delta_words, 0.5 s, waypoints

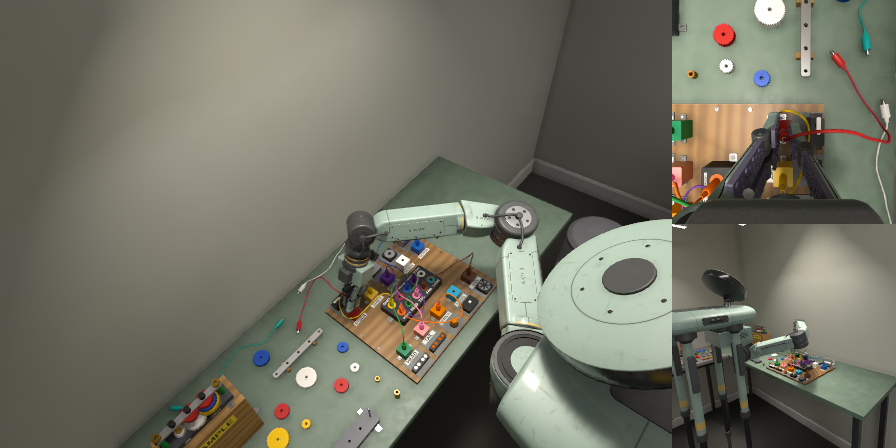R -105 1043 663, -22 95 -23, -72 0 69, 11. Base. Camera 1129, -10 73 67, 99 14 0

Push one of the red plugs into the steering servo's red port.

R down 15 near 1 tipaway 1 tipright 1 close 5 B500500500
